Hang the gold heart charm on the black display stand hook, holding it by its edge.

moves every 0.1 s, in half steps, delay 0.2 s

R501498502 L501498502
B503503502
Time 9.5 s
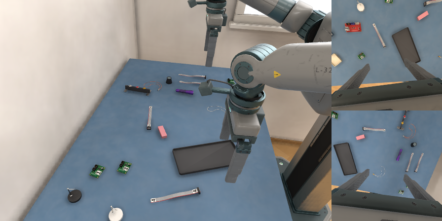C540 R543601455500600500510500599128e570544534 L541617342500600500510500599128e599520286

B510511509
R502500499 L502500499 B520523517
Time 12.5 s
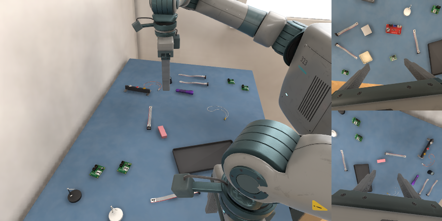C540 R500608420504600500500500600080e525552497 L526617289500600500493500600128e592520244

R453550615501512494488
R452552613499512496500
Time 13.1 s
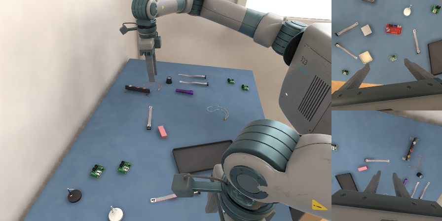C540 R486623451510599498513501599044e535564516 L526617289500600500493500600128e592520244

R458566601501512494500
R463562590500512497500
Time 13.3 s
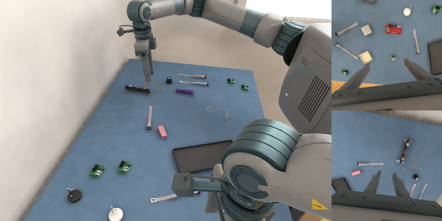C540 R483627458512599498516501599044e536565518 L526617289500600500493500600128e592520244

R469556576500510497500
R479542556
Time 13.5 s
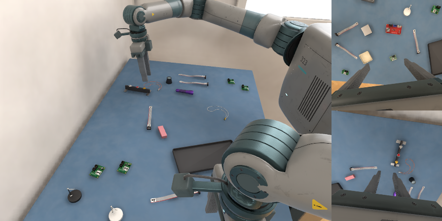C540 R478634469514599497521500598044e538570520 L526617289500600500493500600128e592520244

R484532539500506500500
R491520524500504500500
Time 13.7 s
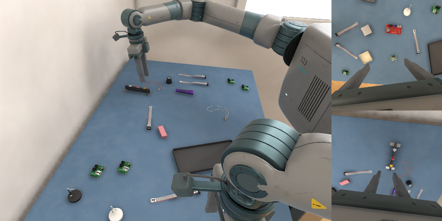C540 R476639474515599496523500597044e539572521 L526617289500600500493500600128e592520244

R495512514
hold
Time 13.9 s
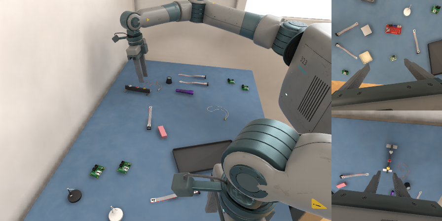C540 R475641477515599496525500597044e539573521 L526617289500600500493500600128e592520244

R500500503
hold
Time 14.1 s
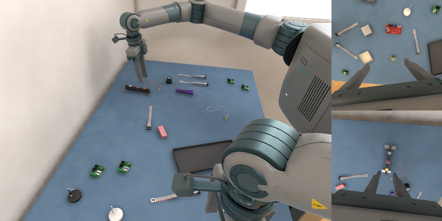C540 R474642477515599496525500597044e539574521 L526617289500600500493500600128e592520244

hold
R503498500
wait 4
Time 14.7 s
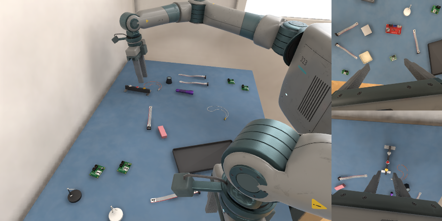C540 R474642478515599496525500597044e539574521 L526617289500600500493500600128e592520244

R504496499
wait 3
R506512498498502494497
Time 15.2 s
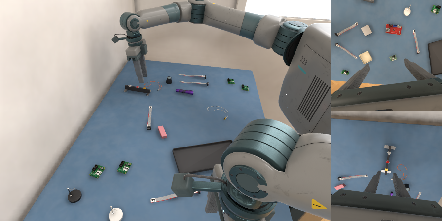C540 R475642478515599496525500597044e539573522 L526617289500600500493500600128e592520244

R509526496498504487496
R511548494494506479497
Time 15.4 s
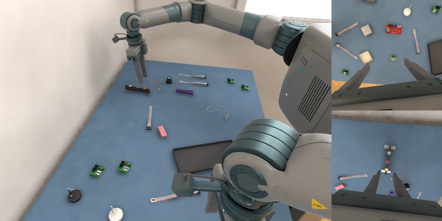C540 R475642478515599496525500597044e539573522 L526617289500600500493500600128e592520244

R509560496494506475500
R508560497494504479497
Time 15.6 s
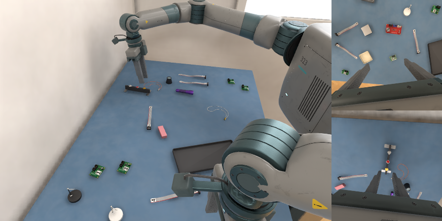C540 R475643477518598495526500597040e538575521 L526617289500600500493500600128e592520244

R504548499
R504532499499502498497
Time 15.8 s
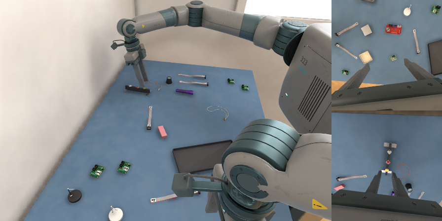C540 R476650477527596492528500596035e535579517 L526617289500600500493500600128e592520244

R503520500
R503510500501500502497
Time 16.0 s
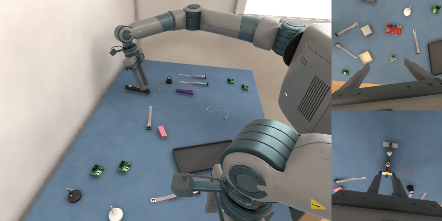C540 R476653477530595491528500596035e534580516 L526617289500600500493500600128e592520244

hold
R502502499500500500497
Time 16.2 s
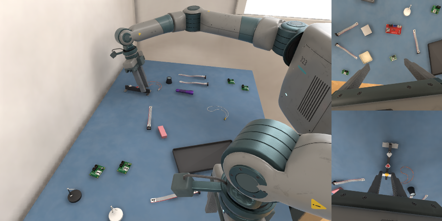C540 R476656477530595491529500596029e534582516 L526617289500600500493500600128e592520244

hold
R503498500500500500497
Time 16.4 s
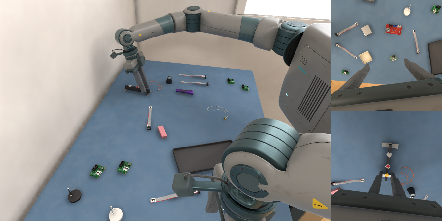C540 R476656477530595492529500596026e534582516 L526617289500600500493500600128e592520244

hold
R503498500500500500497
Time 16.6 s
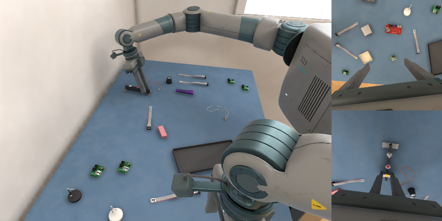C540 R476657477530595491529500596026e534582516 L526617289500600500493500600128e592520244

hold
R502498499500500500497
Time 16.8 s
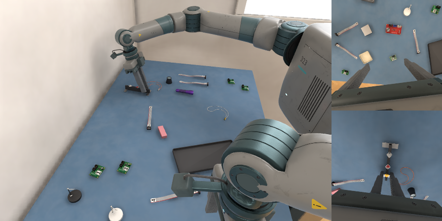C540 R476656477530595491529500596023e534582516 L526617289500600500493500600128e592520244

hold
R500498500500500500497
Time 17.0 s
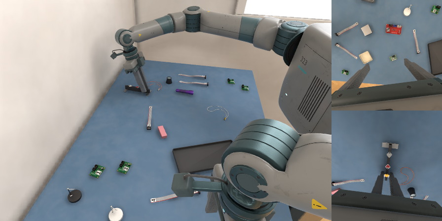C540 R476657477530595491529500596020e534582516 L526617289500600500493500600128e592520244

hold
R503498500500500500497
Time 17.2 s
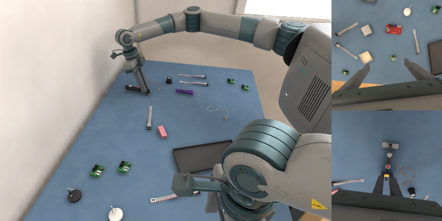C540 R476657477530595491529500596017e534582516 L526617289500600500493500600128e592520244

hold
R503498500
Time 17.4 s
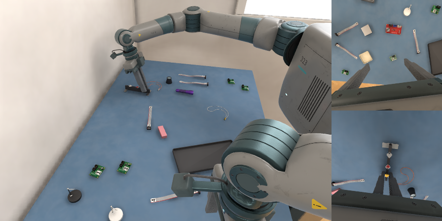C540 R476657477530595491529500596015e534582516 L526617289500600500493500600128e592520244

R503498500498500501496
R502498499498500501508
hold
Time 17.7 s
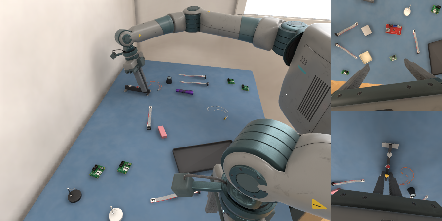C540 R476657477530595491529500596014e534582516 L526617289500600500493500600128e592520244

hold
hold
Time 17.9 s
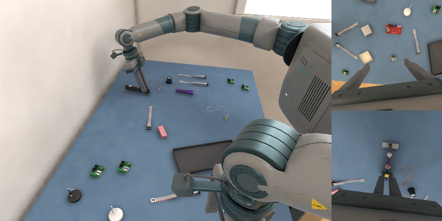C540 R476657477530595491529500596014e534582516 L526617289500600500493500600128e592520244

hold
R501484502500500500507
R501468502501500502500e495480496
R501444502502498503500
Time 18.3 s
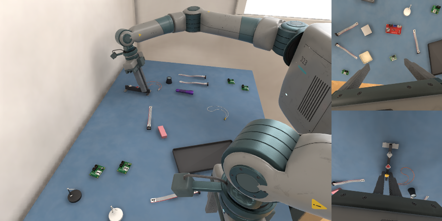C540 R476657476530595491529500596014e534582516 L526617289500600500493500600128e592520244

R501426494503496508500
R495418466505494514500
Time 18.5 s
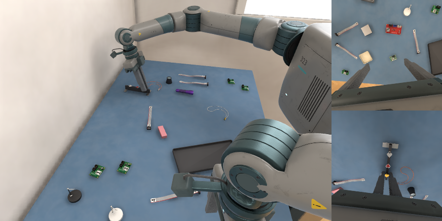C540 R476655477530595491529500596014e534581516 L526617289500600500493500600128e592520244

R487422432506490521500
R479440398505488524500
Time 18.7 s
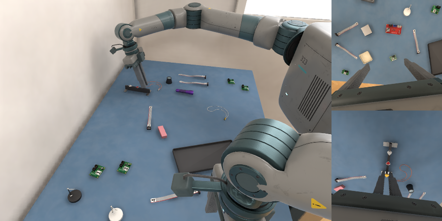C540 R476649477528596492528500596014e535577517 L526617289500600500493500600128e592520244

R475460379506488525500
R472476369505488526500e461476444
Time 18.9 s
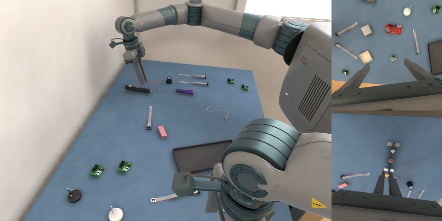C540 R475642472522597494526500597014e535574517 L526617289500600500493500600128e592520244

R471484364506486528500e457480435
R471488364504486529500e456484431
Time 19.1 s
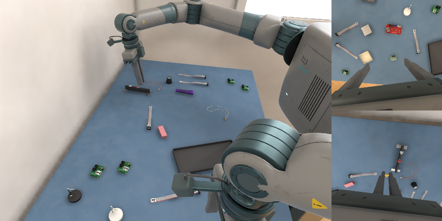C540 R473638462515599497522499598014e532572513 L526617289500600500493500600128e592520244

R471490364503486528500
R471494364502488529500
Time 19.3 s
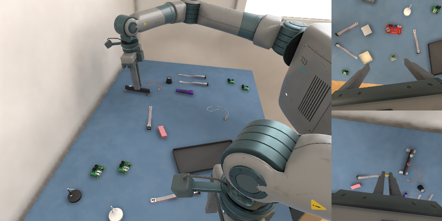C540 R470637450507600500518499598014e528569508 L526617289500600500493500600128e592520244

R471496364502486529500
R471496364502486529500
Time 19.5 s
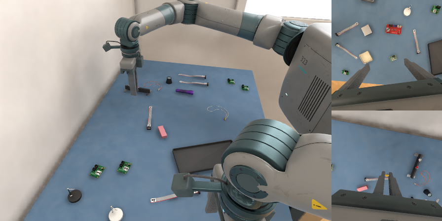C540 R467636438499600501514499599014e524568502 L526617289500600500493500600128e592520244

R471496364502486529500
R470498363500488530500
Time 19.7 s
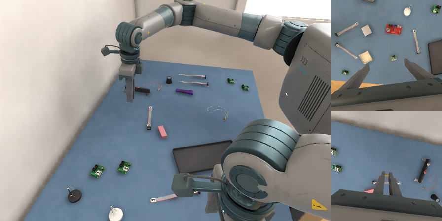C540 R465636427491600502510499599014e521568495 L526617289500600500493500600128e592520244

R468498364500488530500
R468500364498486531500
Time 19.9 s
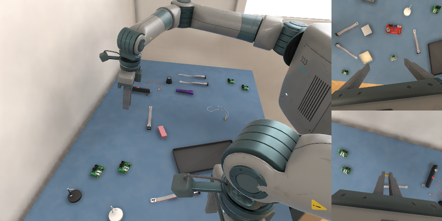C540 R462636415482598502506499600014e517567487 L526617289500600500493500600128e592520244

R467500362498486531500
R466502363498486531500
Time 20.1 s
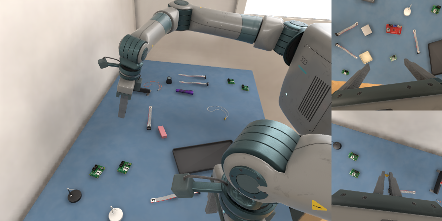C540 R459636403474597502503499600014e514567478 L526617289500600500493500600128e592520244

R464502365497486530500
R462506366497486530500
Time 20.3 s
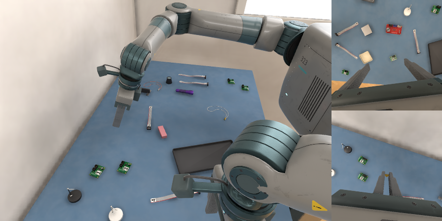C540 R456636391465594500498499600014e512568469 L526617289500600500493500600128e592520244

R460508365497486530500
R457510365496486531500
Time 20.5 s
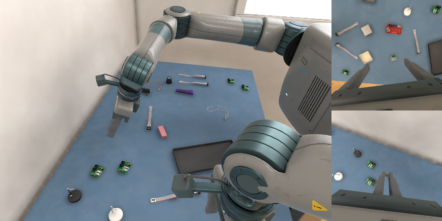C540 R453636379458591498494499600014e511569460 L526617289500600500493500600128e592520244

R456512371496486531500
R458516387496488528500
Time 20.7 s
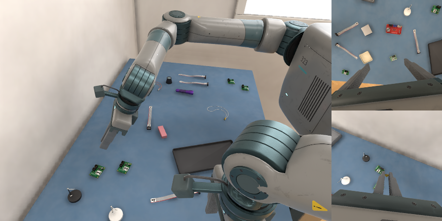C540 R450637367450587496490499600014e510570450 L526617289500600500493500600128e592520244

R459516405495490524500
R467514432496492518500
